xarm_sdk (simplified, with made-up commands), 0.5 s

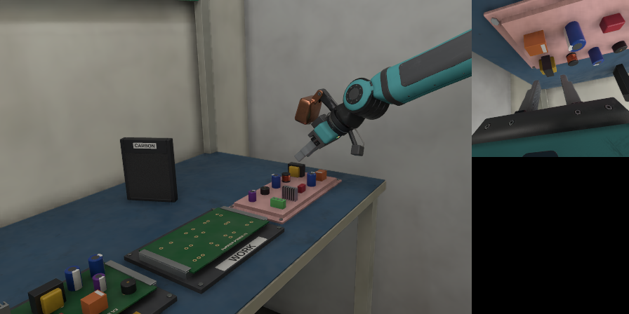R 653 -256 80, 69 -18 -70, 26 97 0, 40. Camera 420 795 391, 36 -89 -28, -93 -37 -4
arm.set_servo_cartesian([653.3, -255.8, 79.8, 179.9, 45.9, 165.0])
arm.set_gripper_position(311)

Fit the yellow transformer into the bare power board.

arm.set_servo_cartesian([666.0, -258.7, 66.8, 179.9, 45.9, 165.1])
